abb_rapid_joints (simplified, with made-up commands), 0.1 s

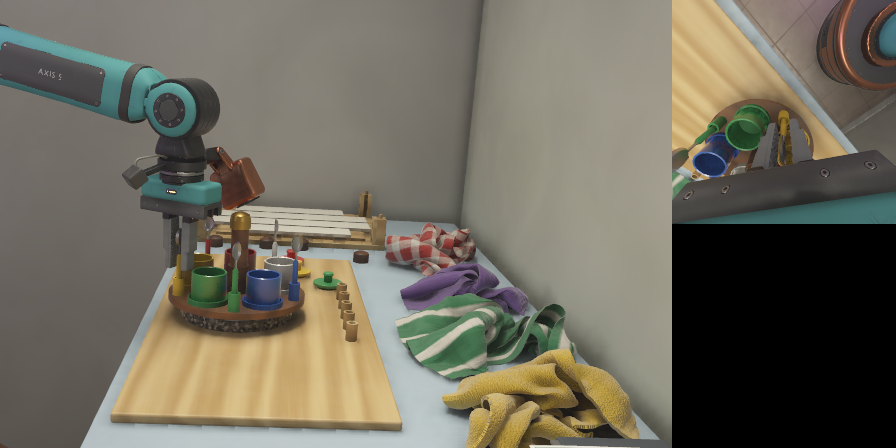R joints 16 -4 104 0 80 -81, 590 -150 101, 0 0 -100, -91 42 0, 17. Camera 797 -1296 428, 2 98 -22, 100 0 7
MoveAbsJ [15.9,-4.4,104.3,0.1,80.0,-80.8], v10, fine, tool0;
g_MoveTo 16.8;

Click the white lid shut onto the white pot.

MoveAbsJ [15.9,-4.5,103.7,0.1,80.5,-80.8], v30, fine, tool0;
g_MoveTo 21.8;
